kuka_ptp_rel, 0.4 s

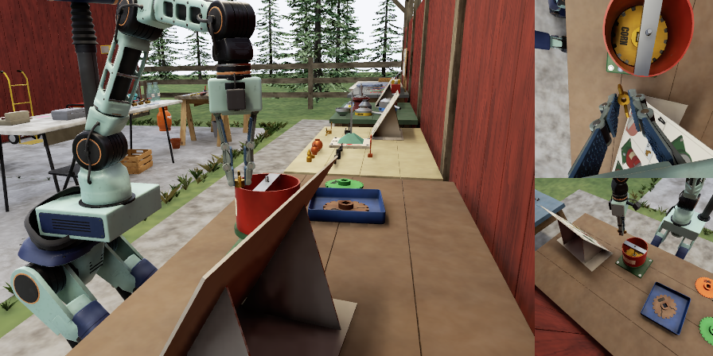R joints -3 23 -36 83 14 78 34, 494 -205 205, 1 -1 -100, 93 38 1, 19. Torso joints 224. Base. Camera 762 -947 417, -26 93 -27, 96 27 -2

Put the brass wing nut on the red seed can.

PTP_REL {A1 -7.37, A2 -2.08, A3 3.75, A4 0.19, A5 -2.65, A6 0.83, A7 2.47}
GRIP(0.4)
